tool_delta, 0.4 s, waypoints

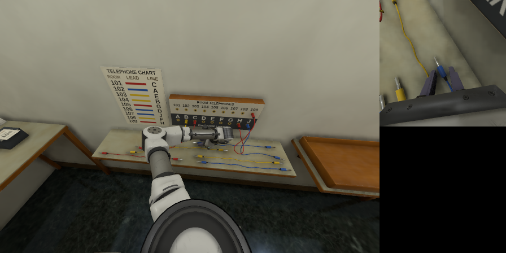R 72 663 507, -52 77 36, 37 -18 91, 30. Base. Camera 683, 0 71 70, 100 0 0

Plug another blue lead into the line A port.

R499500502500499500470 B500500500
